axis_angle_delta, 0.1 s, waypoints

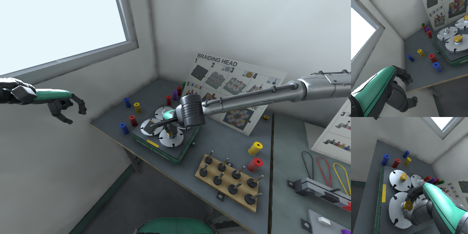R 442 24 90, -1 0 -100, 90 44 -1, 19, tips 15 31 123, 24 64 125, 7 66 124, -10 40 63, -21 39 57. L 466 388 157, 0 0 -100, -96 26 0, 38, tips 15 -20 124, 24 -73 125, 6 -73 126, -10 -40 66, -21 -39 60. Base. Head 1 36. Camera 155 1 468, 71 1 -71, 2 -100 0

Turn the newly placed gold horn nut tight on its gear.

right position: 0.1 0.2 0.0; rotation: -0.01 0.02 -1.00 13.7; gripper: 0.4; thumb: 0.1 2.0 -0.6; index: -0.1 -0.9 -0.2; middle: -0.1 -0.9 -0.3; ring: 0.0 0.0 -0.2; little: 0.1 0.0 -0.3
left position: 0.0 0.1 -0.1; rotation: 0.26 -0.03 0.97 0.5; gripper: 3.9; thumb: 0.0 0.0 0.0; index: 0.0 0.0 -0.1; middle: 0.0 0.0 0.0; little: 0.0 0.0 0.0
base: 0.0 0.0 0.0
head: 0.2 0.0
